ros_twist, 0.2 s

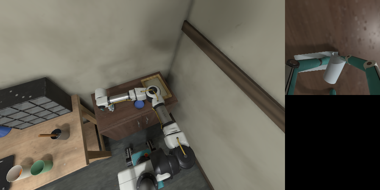R 575 142 812, 0 0 -100, -75 66 0, 48, tips 0 -7 200, 6 5 200, -66 39 200. Base. Head -19 62. Camera 138 -24 1768, 45 -15 -88, -32 -95 0

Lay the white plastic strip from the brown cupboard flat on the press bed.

twist: {linear: {x: -0.001, y: -0.001, z: 0.021}, angular: {x: 0.00, y: 0.00, z: 0.00}}
gripper: {position: 0.047}
thumb: {thumb_x: 0.000, thumb_y: 0.000, thumb_z: 0.000}
index: {index_x: 0.000, index_y: 0.000, index_z: 0.000}
middle: {middle_x: 0.000, middle_y: 0.000, middle_z: 0.000}
cmd_vel: {linear: {x: 0.000, y: 0.000}, angular: {z: 0.00}}
head: {pan: 0.00, tilt: 0.00}
